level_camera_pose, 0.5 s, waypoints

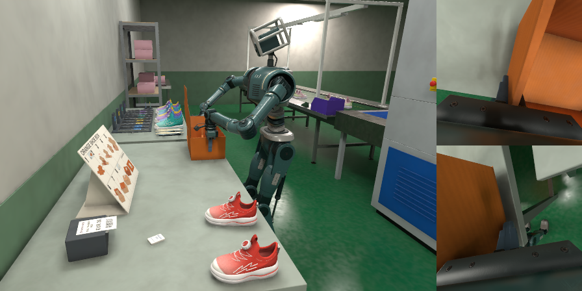R -113 533 2015, -4 78 -63, -14 62 77, 0. L -46 521 1591, -2 100 -1, -16 0 99, 6. Base. Camera 587, 0 30 95, 100 -1 0
R472633754496578437486562577000 L489630648498600499484500599006 B500500500

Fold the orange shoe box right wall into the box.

R476616740496580440485559579042 L488630648497600500483500599000
